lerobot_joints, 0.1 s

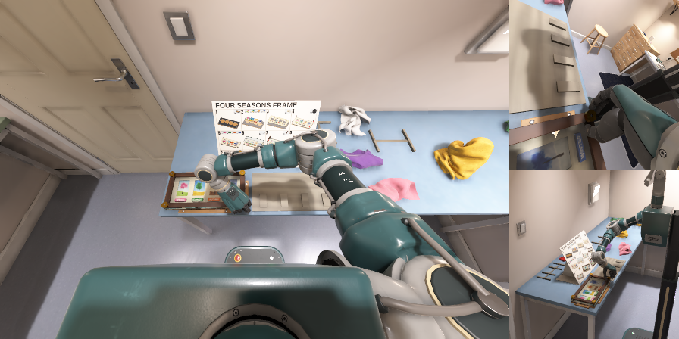R joints 63 2 -106 85 86 -101 -140, 317 55 831, 1 0 -100, -64 -77 -1, 30, tips 14 24 125, 23 69 125, 6 69 125, -10 40 66, -22 39 59. Torso joints 794. Base. Head 0 62. Camera 118 -1 1496, 47 0 -88, 0 -100 0
{"j1.pos": 62.6, "j2.pos": 2.0, "j3.pos": -106.4, "j4.pos": 85.4, "j5.pos": 86.0, "j6.pos": -100.7, "j7.pos": -140.1, "grip.pos": 31, "thumb_x.pos": 14.4, "thumb_y.pos": 24.4, "thumb_z.pos": 124.9, "index_x.pos": 23.3, "index_y.pos": 68.8, "index_z.pos": 125.4, "middle_x.pos": 6.1, "middle_y.pos": 69.2, "middle_z.pos": 124.9, "ring_x.pos": -9.6, "ring_y.pos": 39.7, "ring_z.pos": 66.0, "little_x.pos": -21.7, "little_y.pos": 39.3, "little_z.pos": 59.2, "t1.pos": 794.0, "forward.pos": 0.0, "left.pos": 0.0, "turn_left.pos": 0.0, "pan.pos": 0.0, "tilt.pos": 61.9}

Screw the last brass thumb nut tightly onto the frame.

{"j1.pos": 62.6, "j2.pos": 1.9, "j3.pos": -106.4, "j4.pos": 85.3, "j5.pos": 86.0, "j6.pos": -100.7, "j7.pos": -140.1, "grip.pos": 29, "thumb_x.pos": 14.5, "thumb_y.pos": 26.5, "thumb_z.pos": 124.7, "index_x.pos": 23.3, "index_y.pos": 67.8, "index_z.pos": 125.4, "middle_x.pos": 6.4, "middle_y.pos": 69.5, "middle_z.pos": 125.1, "ring_x.pos": -9.7, "ring_y.pos": 39.8, "ring_z.pos": 66.4, "little_x.pos": -21.6, "little_y.pos": 39.3, "little_z.pos": 59.2, "t1.pos": 794.0, "forward.pos": 0.0, "left.pos": -0.1, "turn_left.pos": 0.0, "pan.pos": 0.0, "tilt.pos": 61.9}
